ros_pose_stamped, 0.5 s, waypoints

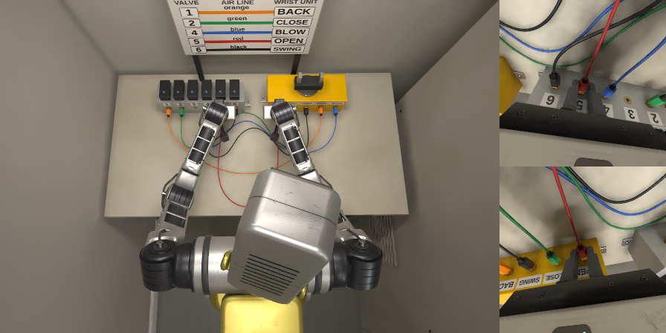R 577 -78 879, 44 1 -90, -1 100 0, 17. L 576 127 879, 44 0 -90, 0 100 0, 17. Base. Camera 77 23 2001, 25 0 -97, -1 -100 0
right_pose: {position: {x: 0.5767, y: -0.0777, z: 0.8788}, orientation: {x: -0.004, y: 0.974, z: 0.002, w: 0.225}}
right_gripper: {position: 0.0170}
left_pose: {position: {x: 0.5760, y: 0.1272, z: 0.8790}, orientation: {x: 0.000, y: 0.975, z: 0.001, w: 0.224}}
left_gripper: {position: 0.0170}
base: {forward: 0.0000, left: 0.0000, turn_left: 0.000}

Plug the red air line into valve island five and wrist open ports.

right_pose: {position: {x: 0.5815, y: -0.0777, z: 0.8785}, orientation: {x: -0.004, y: 0.972, z: 0.002, w: 0.235}}
right_gripper: {position: 0.0000}
left_pose: {position: {x: 0.5812, y: 0.1272, z: 0.8788}, orientation: {x: 0.000, y: 0.973, z: 0.000, w: 0.232}}
left_gripper: {position: 0.0000}
base: {forward: 0.0006, left: 0.0000, turn_left: 0.000}
